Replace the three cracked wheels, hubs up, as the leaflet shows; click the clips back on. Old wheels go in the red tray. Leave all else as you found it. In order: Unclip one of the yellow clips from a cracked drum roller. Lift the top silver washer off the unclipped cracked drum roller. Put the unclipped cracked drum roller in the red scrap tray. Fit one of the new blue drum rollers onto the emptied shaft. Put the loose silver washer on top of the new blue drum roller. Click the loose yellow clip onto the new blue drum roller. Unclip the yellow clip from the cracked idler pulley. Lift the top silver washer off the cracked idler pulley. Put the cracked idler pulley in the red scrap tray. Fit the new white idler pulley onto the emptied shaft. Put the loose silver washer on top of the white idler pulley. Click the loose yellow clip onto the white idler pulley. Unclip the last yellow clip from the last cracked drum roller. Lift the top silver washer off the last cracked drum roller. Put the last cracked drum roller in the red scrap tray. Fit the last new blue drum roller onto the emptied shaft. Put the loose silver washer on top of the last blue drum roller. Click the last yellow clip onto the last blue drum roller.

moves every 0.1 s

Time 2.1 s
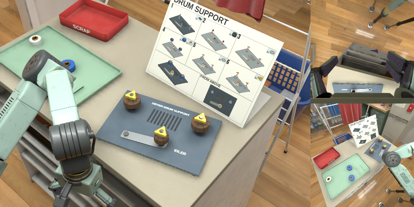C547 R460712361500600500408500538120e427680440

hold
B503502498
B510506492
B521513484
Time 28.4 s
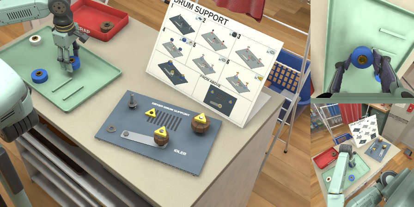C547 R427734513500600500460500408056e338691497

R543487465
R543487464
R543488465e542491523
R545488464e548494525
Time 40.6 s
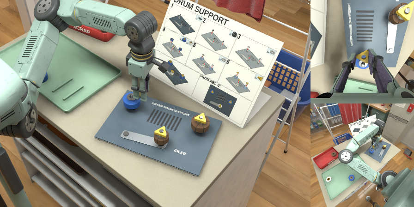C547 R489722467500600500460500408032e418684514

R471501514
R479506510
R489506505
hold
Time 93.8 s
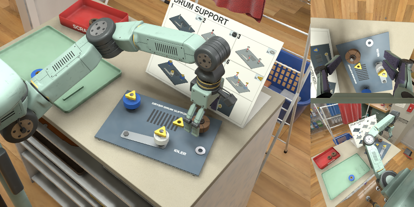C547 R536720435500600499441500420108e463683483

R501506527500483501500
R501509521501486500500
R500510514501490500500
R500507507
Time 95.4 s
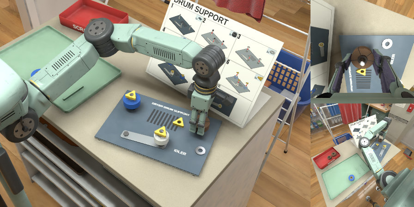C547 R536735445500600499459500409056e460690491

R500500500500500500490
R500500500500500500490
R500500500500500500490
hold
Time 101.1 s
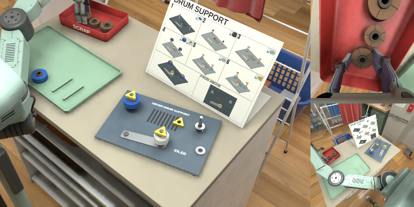C547 R425743599500600500474500404055e382701521

hold
hold
R500500500500500500516
R500498500
R500494500
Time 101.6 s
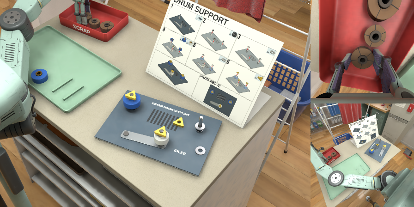C547 R425743599500600500474500404061e382701521

R500490500
R500486500
R500482499
R499476493500498500500
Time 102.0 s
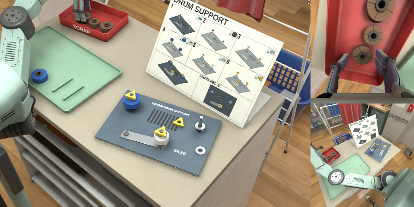C547 R425737598500600500474500404071e384698521

R495473486500494501500
R490478471500490500500
R486488457500488500500
R482494448500487500500e440490478
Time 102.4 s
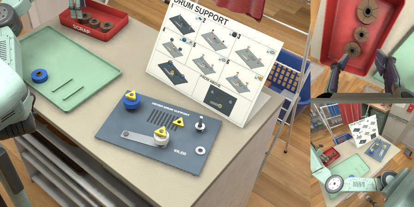C547 R421729588500600501486501401071e371694517

R481497444499486500500e444486473
R481499443498486500500
R482499443498486499500
R482499443498486499500
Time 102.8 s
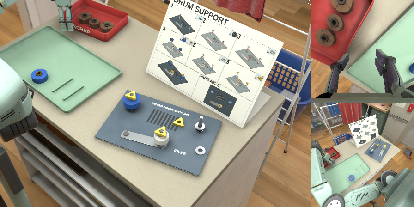C547 R414728564499600501506501400071e349690505

R482498444498486499500
R482498444498486500500
R482498444499486500500
R482499443499486500500
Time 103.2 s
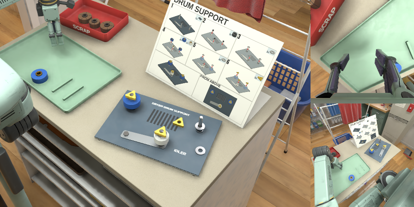C547 R406727541500600501525501403072e334687491

R482499443498486500500
R482499444498486500500
R482499445498486500500
R485505453499488499500
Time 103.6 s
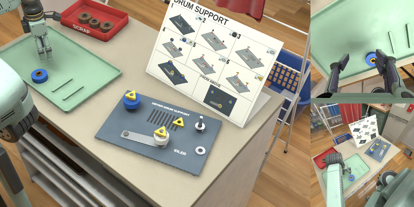C547 R399727517499600501544501410071e323686474

R488512463499490499500
R492517477498493500500
R497517489498495500500e495503490
R499512497
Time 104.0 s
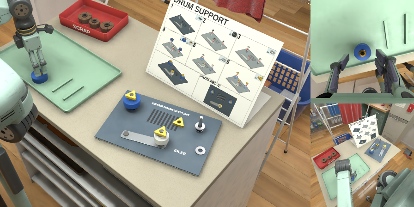C547 R395733507500600500554500416071e317688464

R500504499
hold
hold
R500512500500497500497
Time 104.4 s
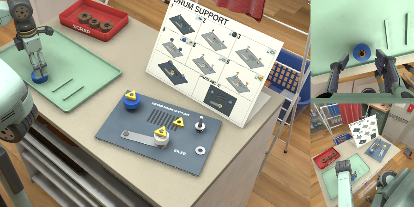C547 R395734506500600500555500416071e317688464

R499524500500495500500
R499525500500496500500
R500517500
R500508500
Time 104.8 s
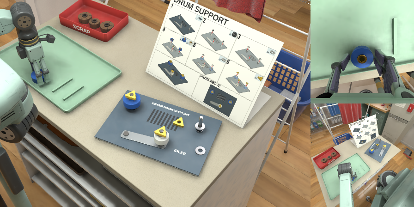C547 R395743506500600499559500419068e316691464

hold
hold
hold
R500500500500500500460
R500500500500500500460
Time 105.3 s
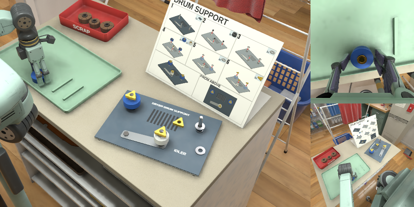C547 R395743506500600500559500419067e316691464

R500500500500500500460
R500500500500500500460
R500500500500500500460
R500500500500500500490
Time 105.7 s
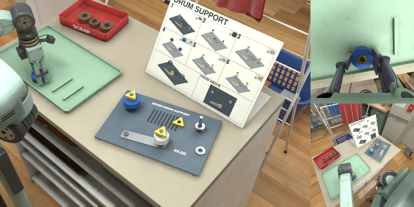C547 R395743506500600500559500419054e316691464

R500500500500500500490
R500500500500500500490
R500498500
R500494500
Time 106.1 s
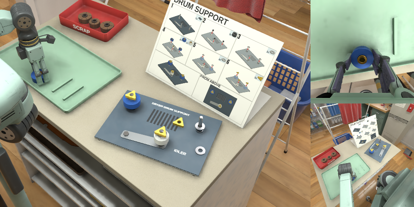C547 R395742506500600500559500419053e316691464

R502487500500501500500
R505479498500503500500
R515476494500505500500
R529478487500507500500
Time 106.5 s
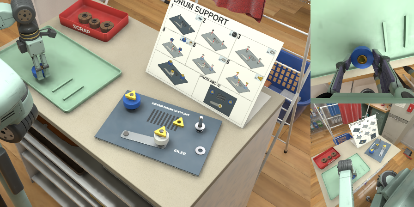C547 R399734505500600500555500416053e318688465

R541483482500509500500e521487533
R547488479500510500500e526492543
R550491478499510499500e533497550
R551491478499510499500e540499552
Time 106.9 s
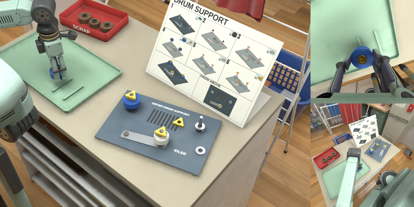C547 R419729496499600500542500409053e329683481

R552491477499510499500e547502554
R551491478500510499500e551494544
R551491477500511499500e555485534
R550491478500510500500e558491533
